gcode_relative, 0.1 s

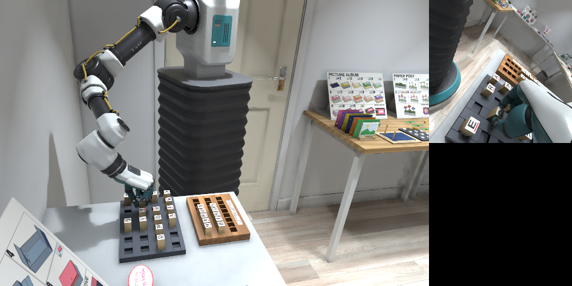R 311 -430 29, 1 4 -100, 34 94 4, 2, tips 15 34 124, 16 59 125, 7 44 63, -10 42 57, -22 41 51. Base. Camera 1031 -716 578, -73 55 -41, 57 82 7

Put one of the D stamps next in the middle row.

G91 G1 X-0.3 Y0.5 Z11.0 A0.0 B0.0 C0.0 S0.0
M100 (middle) 0.1 1.0 -0.6
M100 (little) -0.4 1.0 0.2
